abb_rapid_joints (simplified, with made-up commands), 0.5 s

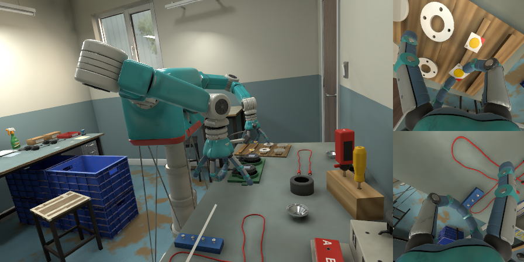R joints 76 98 -95 131 -93 65 -27, 309 -404 151, -1 -1 -100, -27 -96 1, 0, tips 0 -6 111, 86 0 116, 0 5 110, -86 0 116. L joints 54 70 -80 122 -115 66 -53, 355 295 47, 7 -4 -100, -52 -85 -1, 23, tips 0 19 112, 86 0 116, 0 -17 112, -87 0 115. Torso joints 514. Base. Camera 462 -1033 453, -31 93 -23, 95 28 -13
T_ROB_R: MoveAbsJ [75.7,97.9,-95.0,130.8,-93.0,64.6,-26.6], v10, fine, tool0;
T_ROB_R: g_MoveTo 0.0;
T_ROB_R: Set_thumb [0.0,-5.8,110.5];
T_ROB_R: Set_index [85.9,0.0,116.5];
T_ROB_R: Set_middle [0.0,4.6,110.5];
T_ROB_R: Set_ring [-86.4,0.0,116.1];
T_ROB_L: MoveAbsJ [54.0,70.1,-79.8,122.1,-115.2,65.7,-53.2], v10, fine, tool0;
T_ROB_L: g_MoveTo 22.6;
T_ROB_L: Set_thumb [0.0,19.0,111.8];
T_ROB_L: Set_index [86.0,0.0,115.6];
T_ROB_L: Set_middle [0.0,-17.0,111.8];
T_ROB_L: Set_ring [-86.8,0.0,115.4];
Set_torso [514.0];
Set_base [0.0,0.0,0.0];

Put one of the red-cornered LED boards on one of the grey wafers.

T_ROB_R: MoveAbsJ [75.6,97.9,-95.0,130.7,-93.1,64.5,-26.6], v10, fine, tool0;
T_ROB_R: g_MoveTo 0.6;
T_ROB_R: Set_thumb [0.0,-3.9,110.1];
T_ROB_R: Set_middle [0.0,2.3,109.0];
T_ROB_R: Set_ring [-85.8,0.0,115.8];
T_ROB_L: MoveAbsJ [63.4,45.9,-76.9,118.9,-110.1,86.5,-19.4], v300, fine, tool0;
T_ROB_L: g_MoveTo 7.6;
T_ROB_L: Set_thumb [0.0,15.4,110.2];
T_ROB_L: Set_index [86.0,0.0,115.5];
T_ROB_L: Set_middle [0.0,-12.1,108.9];
T_ROB_L: Set_ring [-87.4,0.0,115.2];
